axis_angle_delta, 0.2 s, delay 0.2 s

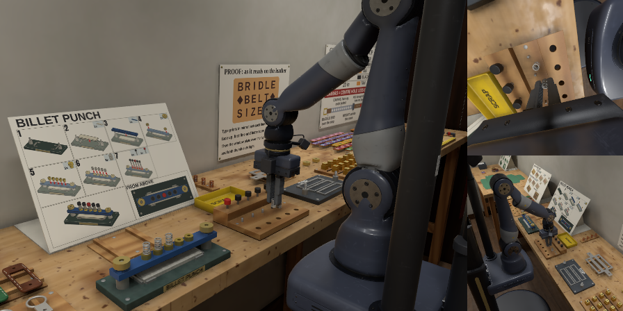R 315 9 53, 1 0 -100, -100 -1 -1, 12. Base. Camera -239 779 413, 65 -72 -26, -74 -68 3

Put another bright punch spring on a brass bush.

position: -0.4 7.6 3.2; rotation: 0.22 0.91 0.35 0.1; gripper: 0.0
base: 0.0 0.0 0.0
